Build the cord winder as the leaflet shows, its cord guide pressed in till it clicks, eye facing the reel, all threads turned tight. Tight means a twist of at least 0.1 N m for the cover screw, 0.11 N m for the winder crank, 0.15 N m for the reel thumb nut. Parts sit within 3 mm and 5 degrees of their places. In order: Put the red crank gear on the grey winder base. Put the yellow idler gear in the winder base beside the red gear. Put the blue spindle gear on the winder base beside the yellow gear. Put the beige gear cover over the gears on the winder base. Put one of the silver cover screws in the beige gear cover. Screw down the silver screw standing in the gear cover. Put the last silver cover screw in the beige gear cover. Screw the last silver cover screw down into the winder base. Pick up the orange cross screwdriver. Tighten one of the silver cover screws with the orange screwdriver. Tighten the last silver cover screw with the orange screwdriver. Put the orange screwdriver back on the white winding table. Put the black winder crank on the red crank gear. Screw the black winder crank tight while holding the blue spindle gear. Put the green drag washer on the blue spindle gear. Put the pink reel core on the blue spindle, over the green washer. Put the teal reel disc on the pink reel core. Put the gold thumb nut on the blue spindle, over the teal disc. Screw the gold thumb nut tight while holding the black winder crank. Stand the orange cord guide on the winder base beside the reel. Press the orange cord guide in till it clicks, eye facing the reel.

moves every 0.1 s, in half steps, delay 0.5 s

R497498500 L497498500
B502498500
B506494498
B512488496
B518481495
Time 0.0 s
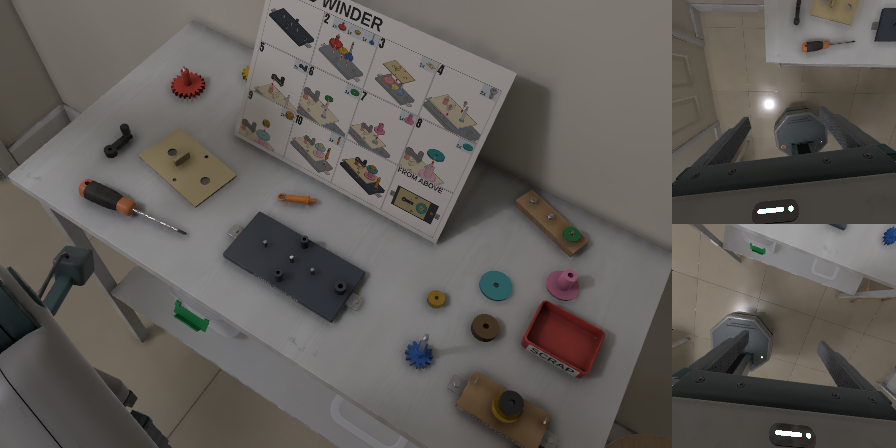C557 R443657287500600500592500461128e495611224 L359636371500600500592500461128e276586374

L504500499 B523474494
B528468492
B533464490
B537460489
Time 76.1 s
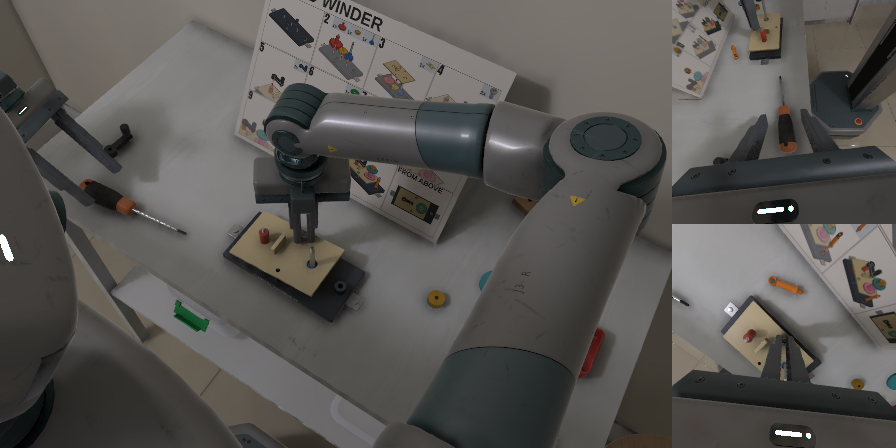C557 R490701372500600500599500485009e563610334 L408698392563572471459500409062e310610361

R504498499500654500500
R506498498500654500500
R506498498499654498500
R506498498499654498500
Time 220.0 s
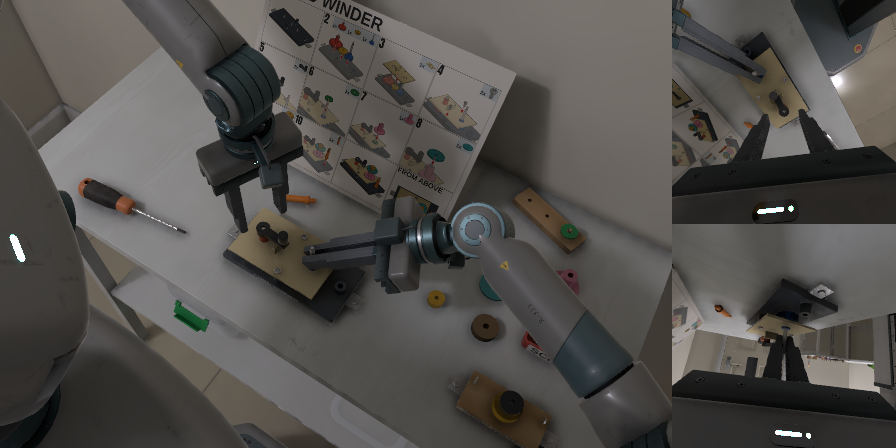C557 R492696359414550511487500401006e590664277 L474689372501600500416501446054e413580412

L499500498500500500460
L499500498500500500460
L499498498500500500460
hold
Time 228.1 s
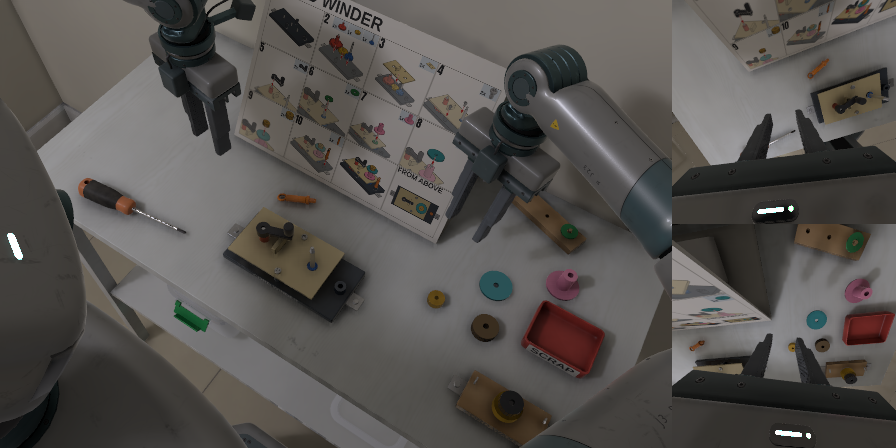C557 R561687371493600494573501432042e597623296 L450679406500600499584499446043e370584408

R614558516
R576556510
R542542505
hold
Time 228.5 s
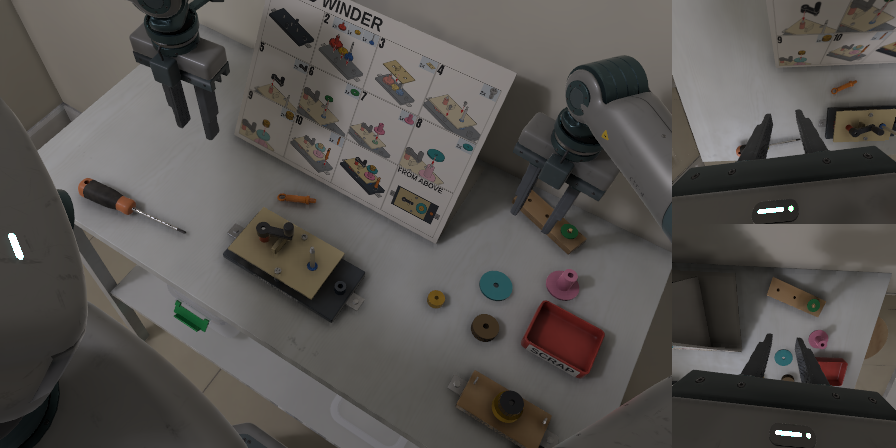C557 R584691376499600499579500438042e599623292 L447682410500600499590500456043e366588407

hold
hold
hold
hold
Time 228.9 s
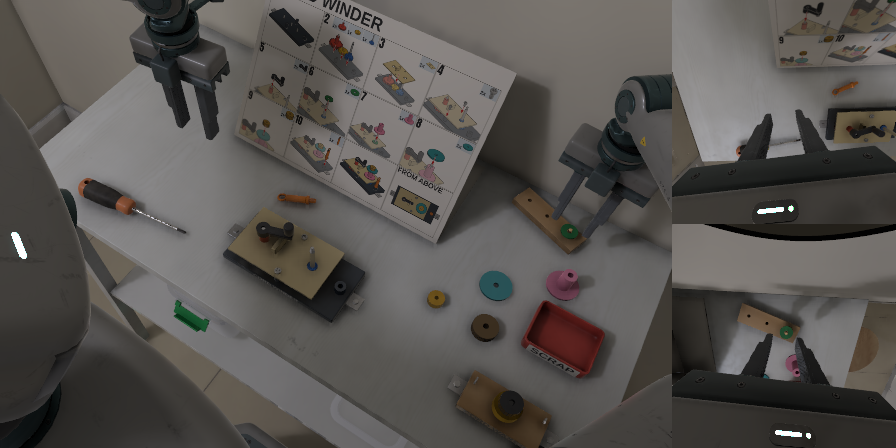C557 R599700378500600499579500439042e598626293 L447682410500600499590500456043e366588407

hold
hold
L500498497
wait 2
R496510501
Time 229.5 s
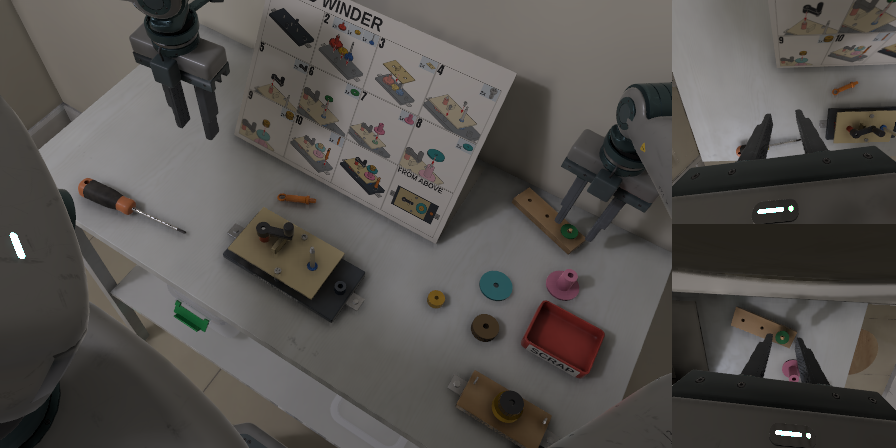C557 R600701378500600500579500439042e598627293 L447682410500600500590500456043e366588407

R495522503 L500498497
R495530503
R497528502
R497518500
hold
R499502498
R499500498500500500460
R500498497500500500460
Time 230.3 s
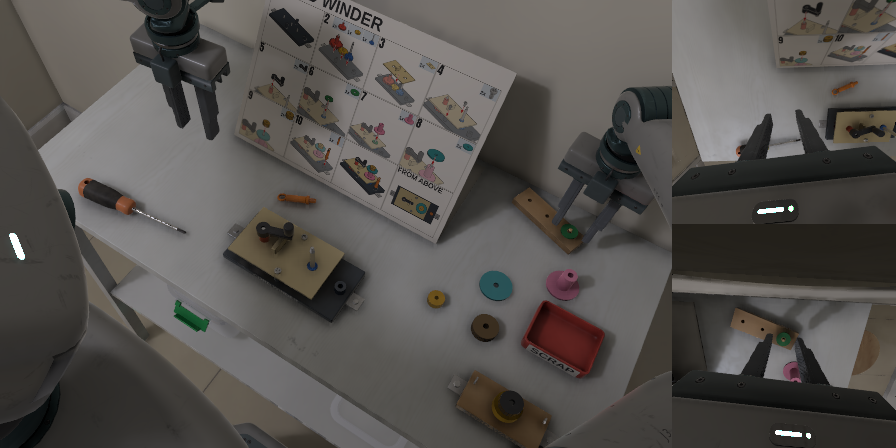C557 R599704379500600500579500439042e597629294 L447682410500600500590500456043e366588407

R500498497500500500460
R500498497500500500490
R499498498500500500490
R499498498500500500490
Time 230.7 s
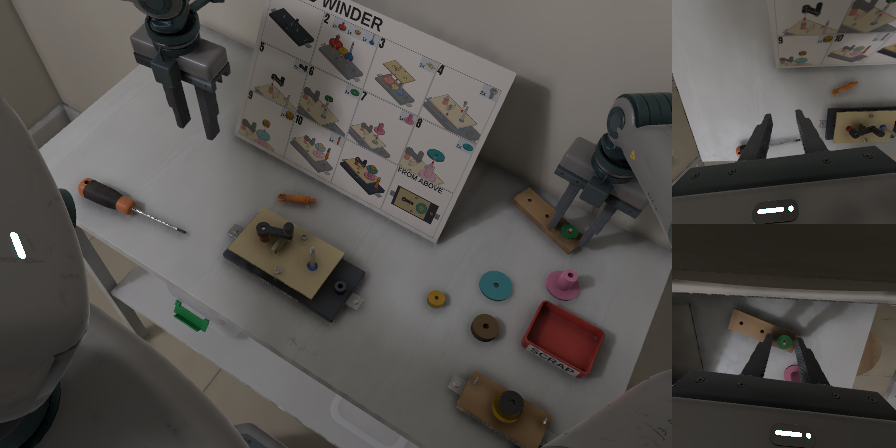C557 R599706379500600500579500439042e597629294 L447682410500600500590500456043e366588407

hold
hold
R498474497
R490448497502502499500
R460420492502510499500
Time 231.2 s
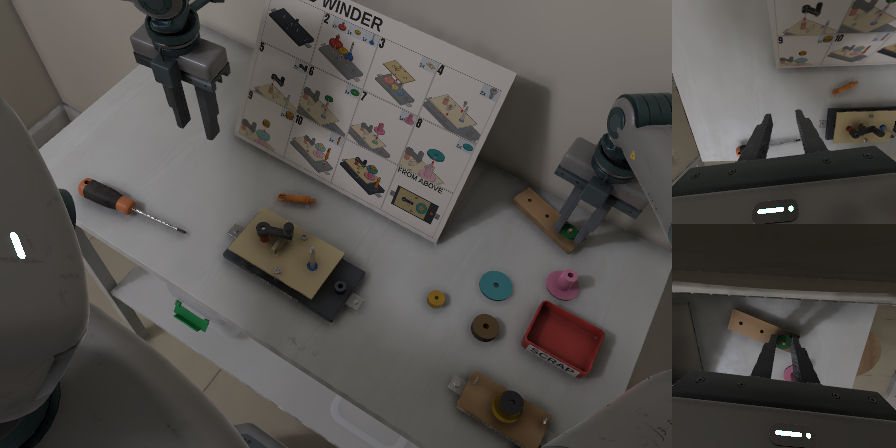C557 R599706379500600500579500439026e597629294 L447682410500600500590500456043e366588407

R421410482500518500500
R382412475500524500500
R359424469500526503500
R342440467500526503500
R335452467500526503500
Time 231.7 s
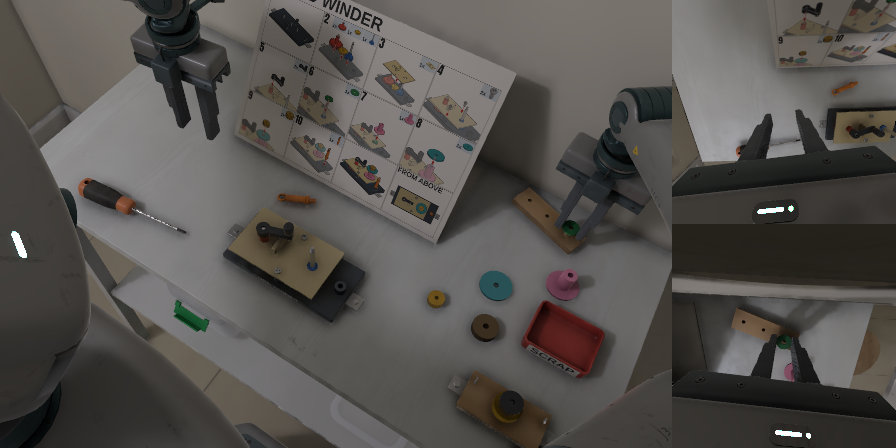C557 R598701379501600500578500438026e598627293 L447682410500600499590500456043e366588407

R329462466498526501500
R328468464498526501500
R328472464498528501500
R327476465500528503500
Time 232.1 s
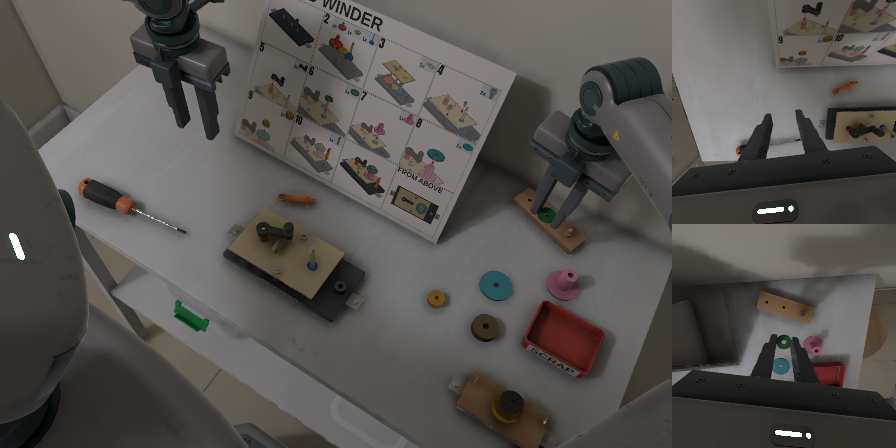C557 R578688375501600501569500428026e599622292 L447682410500600499590500456043e366588407

R327482465500526503500
R325486464500526503500
R325492464498526501500
R328496464498526501500
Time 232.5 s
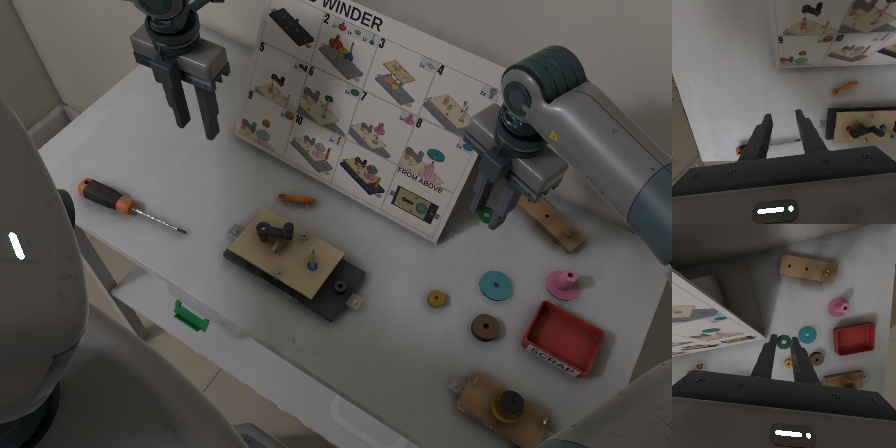C557 R552683370501600501558500419026e596622298 L447682410500600499590500456043e366588407

R331504465498528501500
R342512467500526503500
R376524472500522503500
R415532479501514502500
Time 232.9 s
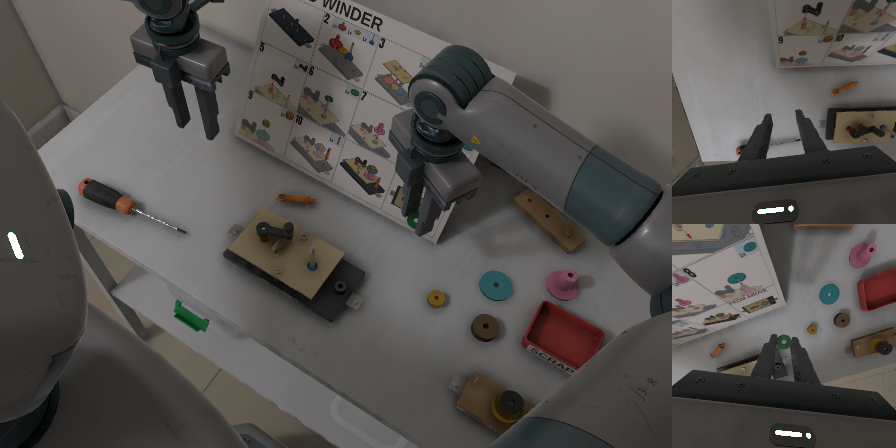C557 R525680365501600501546500411026e588623310 L447682410500600499590500456043e366588407

R455528488
R480518492
hold
hold
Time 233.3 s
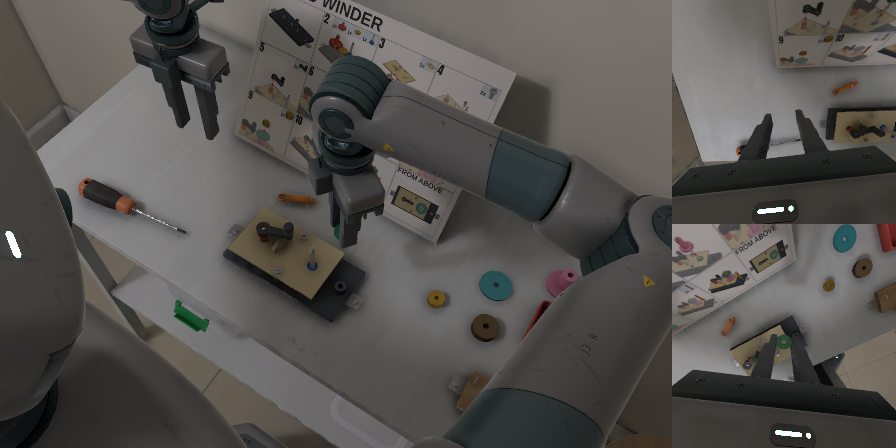C557 R500682360501600500533500406026e575626323 L447682410500600499590500456043e366588407

hold
hold
hold
R499508498
